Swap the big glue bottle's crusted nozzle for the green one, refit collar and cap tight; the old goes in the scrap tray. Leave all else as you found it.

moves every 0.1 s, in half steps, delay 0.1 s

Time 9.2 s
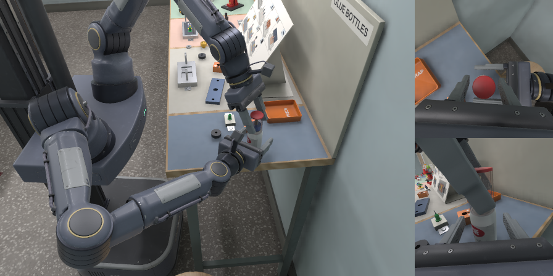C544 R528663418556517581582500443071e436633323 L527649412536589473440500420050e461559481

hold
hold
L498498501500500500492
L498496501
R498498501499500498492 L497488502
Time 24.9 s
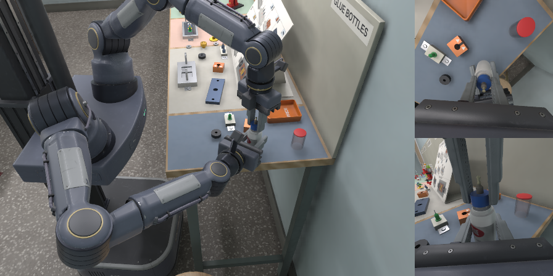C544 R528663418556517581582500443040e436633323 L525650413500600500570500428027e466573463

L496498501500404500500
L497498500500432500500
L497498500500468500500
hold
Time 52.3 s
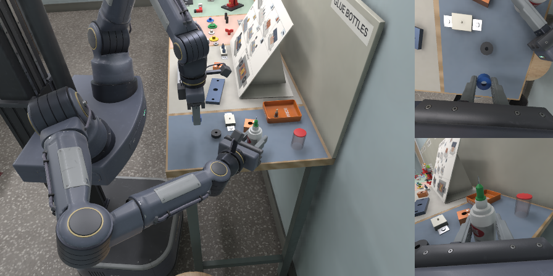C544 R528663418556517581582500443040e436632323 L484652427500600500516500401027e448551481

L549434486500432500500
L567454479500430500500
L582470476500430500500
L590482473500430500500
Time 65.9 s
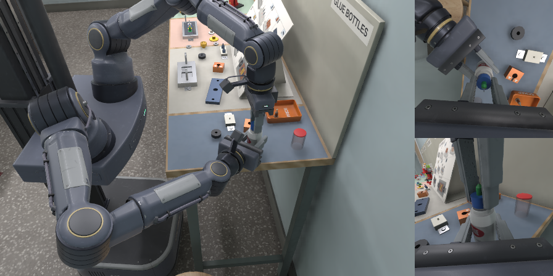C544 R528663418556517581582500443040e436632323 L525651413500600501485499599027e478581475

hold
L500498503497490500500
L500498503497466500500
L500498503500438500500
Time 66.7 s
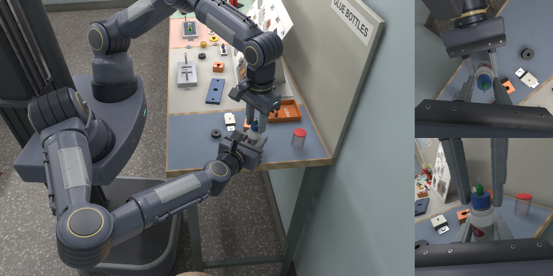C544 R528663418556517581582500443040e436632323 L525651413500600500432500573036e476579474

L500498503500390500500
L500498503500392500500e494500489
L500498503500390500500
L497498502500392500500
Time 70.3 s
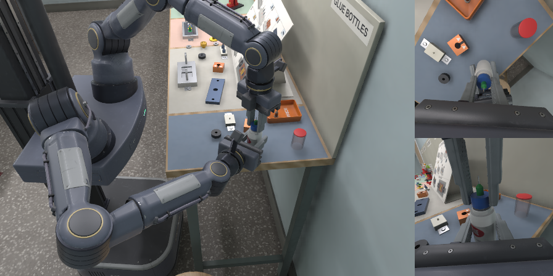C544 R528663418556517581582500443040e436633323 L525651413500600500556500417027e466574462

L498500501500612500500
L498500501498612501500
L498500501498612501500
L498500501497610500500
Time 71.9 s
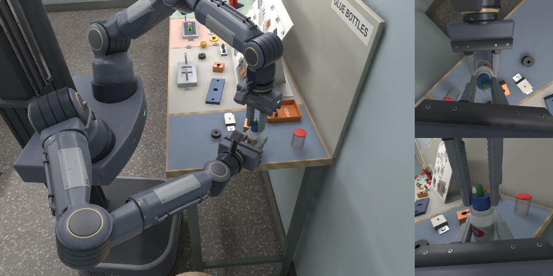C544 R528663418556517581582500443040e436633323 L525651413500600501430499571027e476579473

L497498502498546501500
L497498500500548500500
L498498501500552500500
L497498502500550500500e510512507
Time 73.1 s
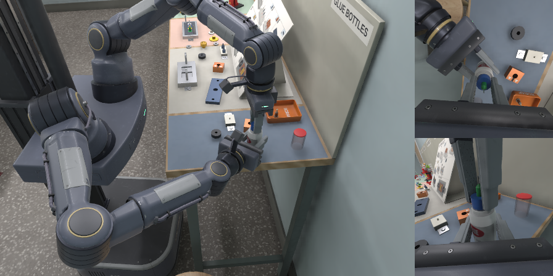C544 R528663418556518581582500443041e436632323 L525651413500600500487500599027e478581476

L498498501500530500500
L498498501500520500500
hold
hold
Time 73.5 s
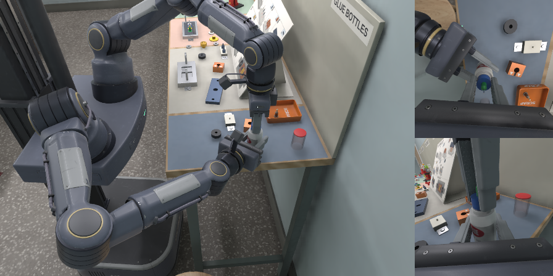C544 R528663418557517580582500442041e436633323 L525651413500600501506499600027e479582476

L497498502497502500529
hold
hold
L498498501500502500500
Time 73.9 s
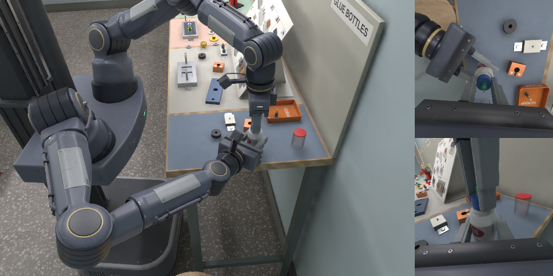C544 R528663418556518581582500443041e436632323 L525651413500600500506500600027e479582476

hold
hold
hold
hold
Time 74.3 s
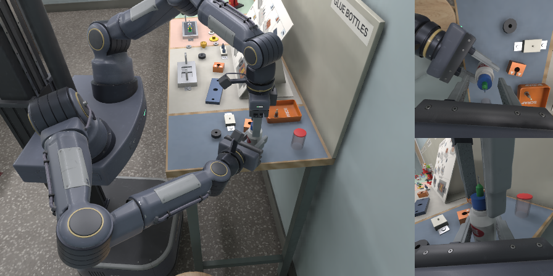C544 R528663418556517581582500443041e436632323 L525651413500600500507500600056e479582476

L498494501500498500500
L498474501498484497500
L500448503496468495500
L505430504494450495500
L511430502489436496500
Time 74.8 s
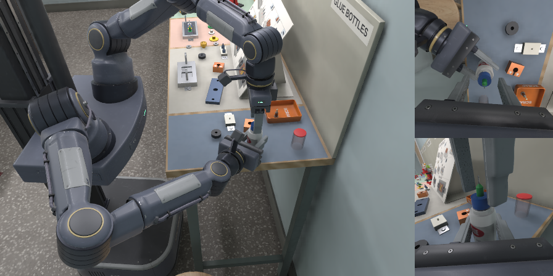C544 R528663418556517581582500443041e436632323 L525646413501600499496501600056e477579477

L521452502486430498500
L531476504484428499500
L534496505483428500500
L536502505480426500500
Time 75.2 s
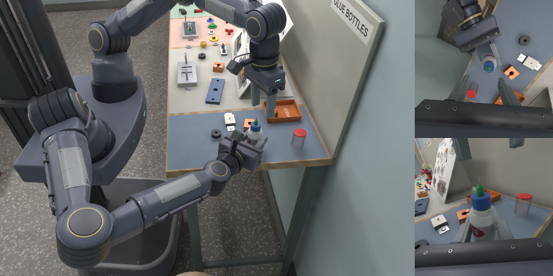C544 R528663418556517581582500443041e436632323 L529636413505600492450510586056e475576478

L538504507480426500500
L538504507481428502500
L536504505483430500500
L539504506483428500500
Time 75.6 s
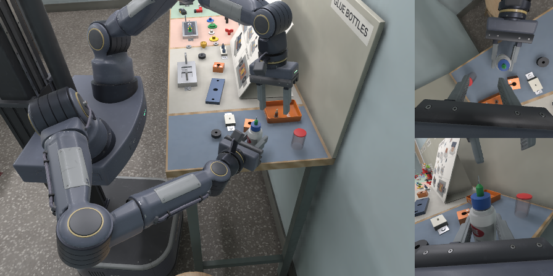C544 R528663418556518581582500443041e436632323 L537637414512598483414519548056e476575480

L538502507481428502500
L539504508480426500500
L536508508480426500500
L535512506480428500500
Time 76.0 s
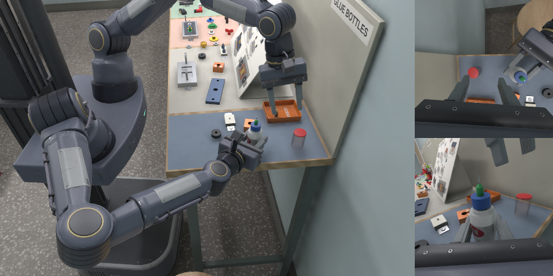C544 R528663418556517581582500443041e436632323 L545638414520596479402520502056e476575480

L530518507480430503500
L528524507478428504500
L524536505475428504500
L518546504474434502500
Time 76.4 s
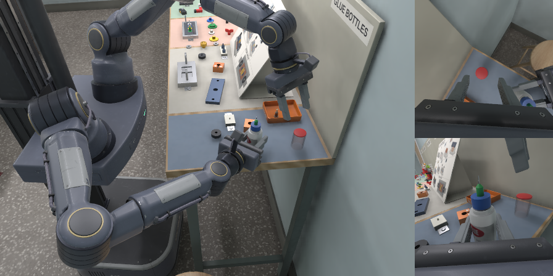C544 R528663418556517581582500443041e436632323 L553642415531593478418514444056e475575478

L511548504477446502500
L504542502481458502500
L498524501490478500500
hold
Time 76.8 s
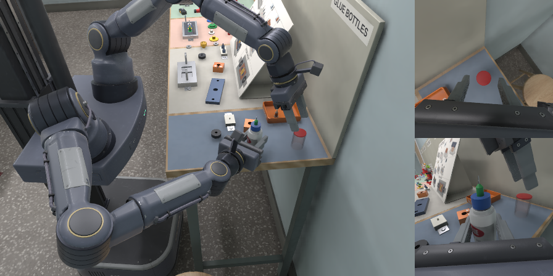C544 R528663418556518581582500443041e436632323 L556652416538590478447501415056e475576476

hold
L500496503500500500500
hold
hold
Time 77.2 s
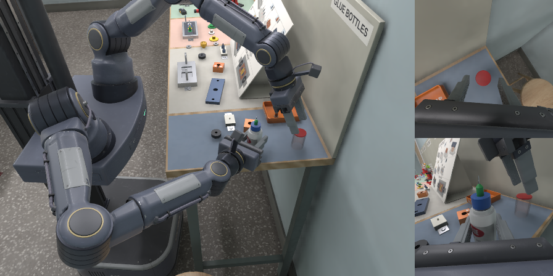C544 R528663418556517581582500443041e436632323 L556653416539589477450500414056e475576476

L500514500
L503532500
L506552498
L509560496
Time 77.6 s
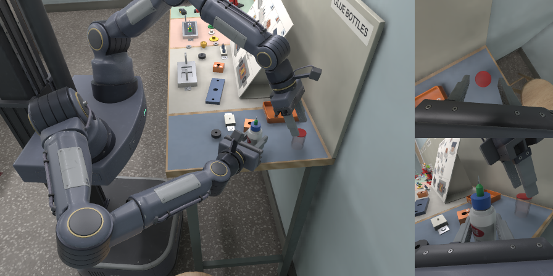C544 R528663418556517581582500443041e436632323 L557656415539589478450500413056e476578475

L511552494
L508536497
L504516499
L498506501
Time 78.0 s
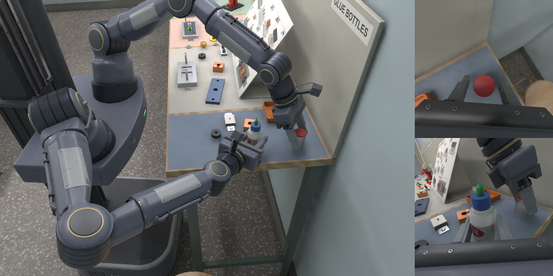C544 R528663418556518581582500443041e436632323 L559667414539589478450500413056e479584472

hold
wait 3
L498498501500500500474
hold
hold
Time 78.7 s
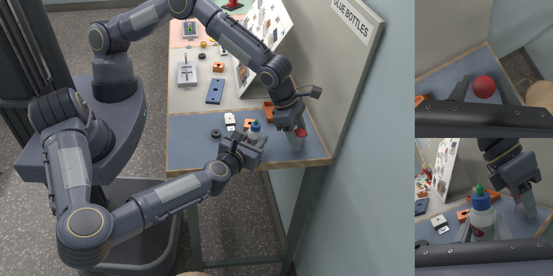C544 R528663418556518581582500443041e436632323 L559668414539589478450500413056e479585472

hold
hold
hold
L497486502
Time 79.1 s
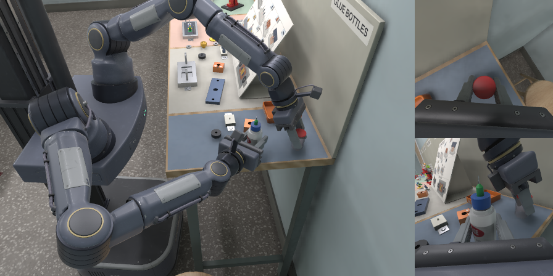C544 R528663418556518581582500443041e436632323 L559668414539589478450500414035e479585472

L497464502500500500492e498490511
L498434501
L500410503
L494394502
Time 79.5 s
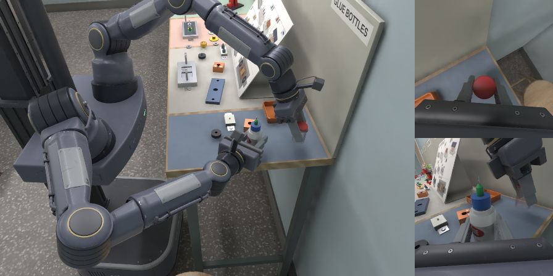C544 R528663418556517581582500443041e436632323 L559659414539589478450500413035e478582474

L486396501500502500500
L467402500500504500500
L440420497500506500500
L416438495500508500500
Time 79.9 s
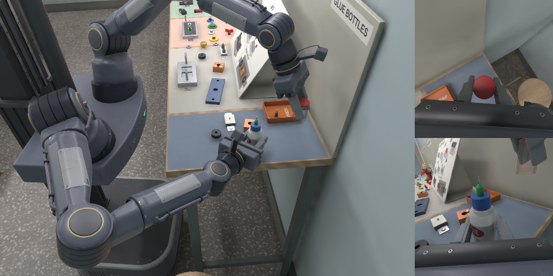C544 R528663418556517581582500443041e436632323 L556640414539589477449500414035e473574476

L404462495500510500500
L398478494498512501500
L395488494500512503500
L416508495501510502500
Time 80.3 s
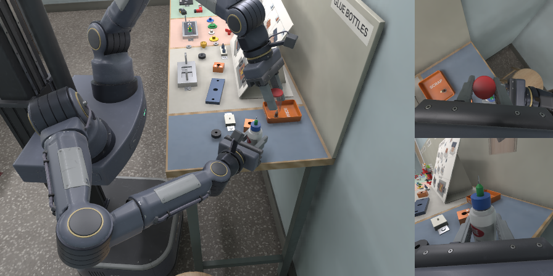C544 R528663418556517581582500443041e436632323 L538631412537589474443500418035e462560482

L454536499
L484552502
L497550502
L498536504
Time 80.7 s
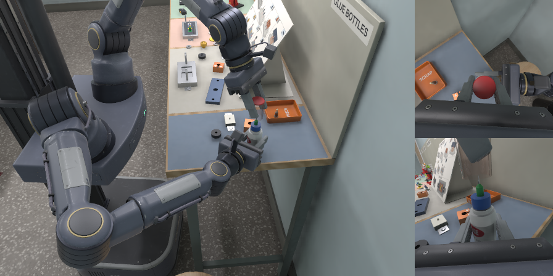C544 R528663418556517581582500443041e436632323 L526637412536590473439500421035e458556484

L500514503
L498502501
L498498501
hold
hold
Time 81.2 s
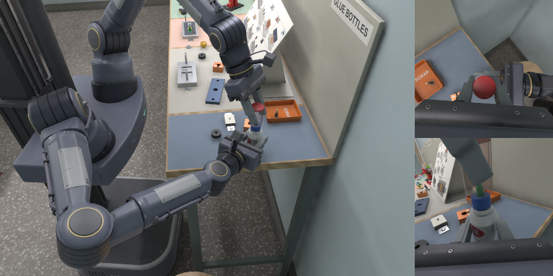C544 R528663418556517581582500443041e436632323 L526642412535590473439500420035e459557482

L498500501
L500502500
L500506503
L500508503
L497510502
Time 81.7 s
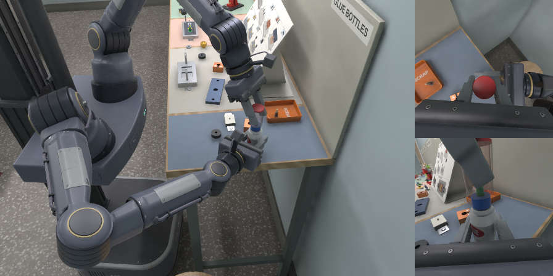C544 R528663418556517581582500443041e436632323 L527642412536590473439500420035e459558482

L497510502
L498508501
L500508503
L500508503
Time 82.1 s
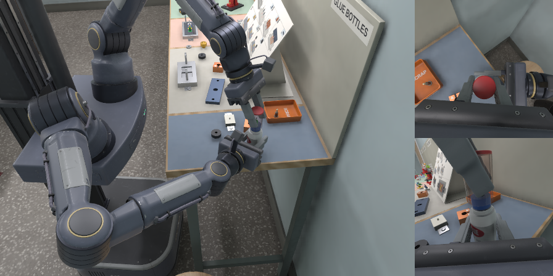C544 R528663418556517581582500443041e436632323 L526645411535590473439500420035e460558482

L497510502
L498508501
L498508501
L500508503
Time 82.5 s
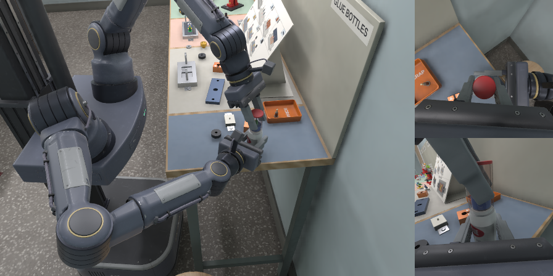C544 R528663418556518581582500443041e436632323 L526647411535590473439500420035e460559481

L498510504
L497510502
L497510502
L497514502
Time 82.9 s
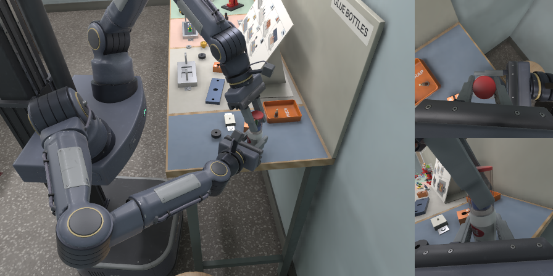C544 R528663418556518581582500443041e436632323 L527649412536589473439500420035e461559481

L497518502
L497524502
L497528502
L497530500
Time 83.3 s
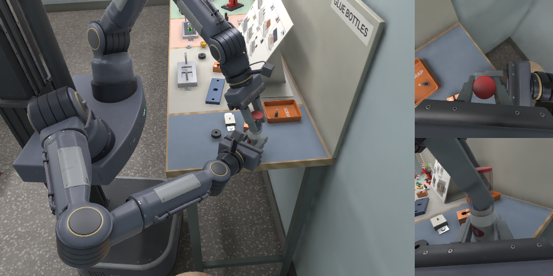C544 R528663418556518581582500443040e436632323 L527649412536589473439500420035e461559480

L498534501
R500500500500500500500 L500500500500500500500
L498500501501500502500
hold
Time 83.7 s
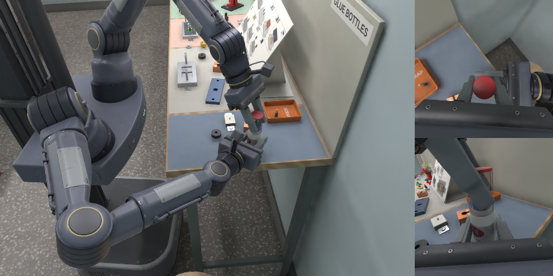C544 R528663418556518581582500443040e436632323 L527649412537589472440500420035e461559480

R498500501
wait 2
L494498502
hold
L494496502
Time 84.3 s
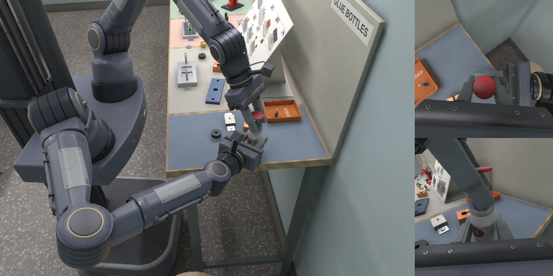C544 R528663418556517581582500443040e436633323 L527649412537589473440500420035e461559480

L497494502
hold
L497492502
hold
hold
R498498501500500500500 L498498501500500500500
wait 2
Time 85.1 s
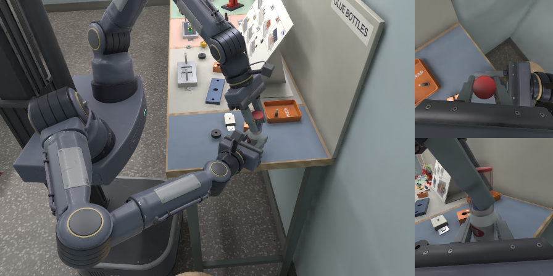C544 R528663418556517581582501443040e436633323 L527649412537589473439500420035e460559480

hold
R498498504500500500533 L497498502500500500525
L497496502
L497496502500500503500
R498498501 L497496502
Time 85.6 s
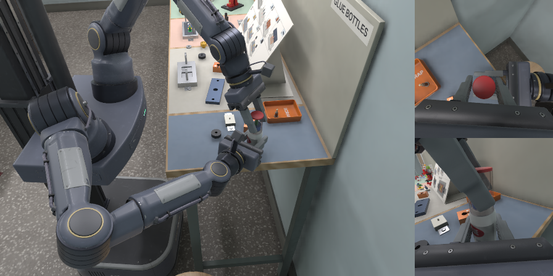C544 R528663418556517581582501443041e436633323 L527649411536589473439500420051e460559480

hold
hold
hold
hold
R494498495499500498500 L497492502
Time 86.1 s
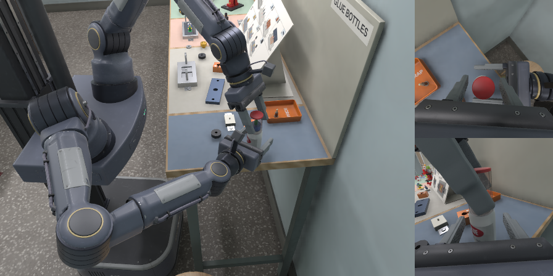C544 R528663418556517581582501443074e436633323 L527648412535590473439499420060e461559481

R482494476 L492474506
R466488455 L486450508
R452480436 L481426512
R446466425 L480412513
